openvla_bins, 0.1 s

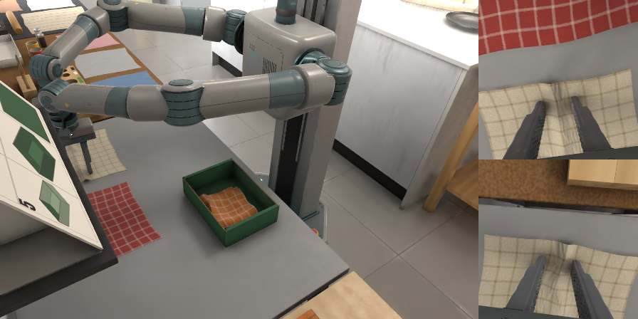R -567 -64 1228, -4 77 63, 87 -29 41, 40. L -478 37 1112, -4 77 63, -87 29 -41, 40. Base. Camera 1549, 4 -77 -64

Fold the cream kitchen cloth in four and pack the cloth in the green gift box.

128 128 128 128 128 128 85 128 128 128 128 128 129 80 128 128 128
